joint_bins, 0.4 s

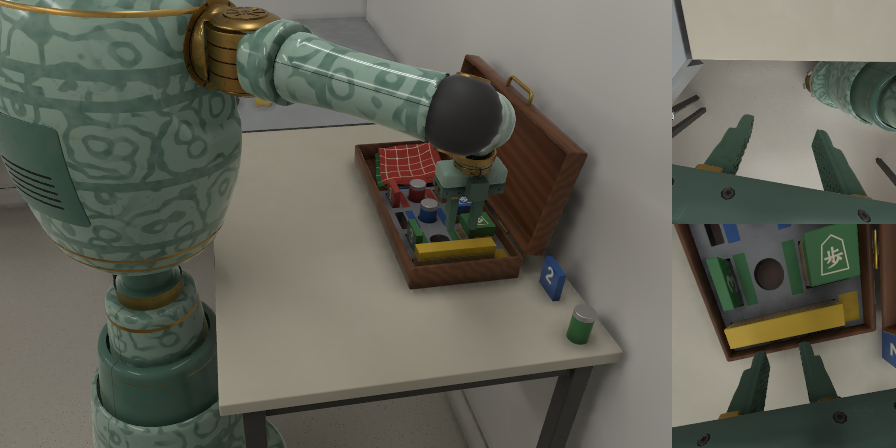R joints 93 94 -113 113 -120 76 135, 323 -480 926, 5 4 -100, 70 -72 0, 31. L joints 79 60 -83 135 -137 110 -19, 334 227 1003, 1 0 -100, -85 -53 -1, 60. Torso joints 380. Base. Camera -564 -796 1537, 69 45 -56, 56 -83 1

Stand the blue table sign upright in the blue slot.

130 144 130 91 163 112 71 82 129 128 129 129 129 129 128 139 126 128 128 128
